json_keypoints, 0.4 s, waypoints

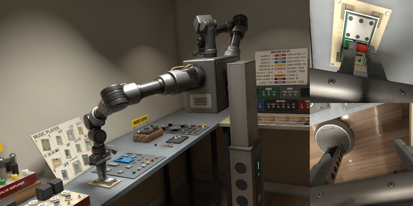R 305 -465 436, 0 0 -100, 0 -100 0, 110. L 431 534 35, 0 -1 -100, -4 100 -1, 19. Base. Camera -643 1603 623, 55 -82 -16, -83 -55 -9
{"right": {"points": [305.4, -464.7, 556.1, 305.4, -399.7, 436.1, 305.4, -529.7, 436.0]}, "left": {"points": [431.2, 534.8, 155.5, 430.1, 553.7, 35.4, 431.6, 514.5, 35.6]}, "base": [0.0, 0.0, 0.000]}

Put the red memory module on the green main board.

{"right": {"points": [305.2, -465.1, 555.9, 305.3, -400.1, 435.9, 305.2, -530.1, 435.9]}, "left": {"points": [431.1, 534.5, 151.3, 430.1, 552.3, 31.2, 431.5, 515.9, 31.4]}, "base": [0.2, 0.0, 0.000]}
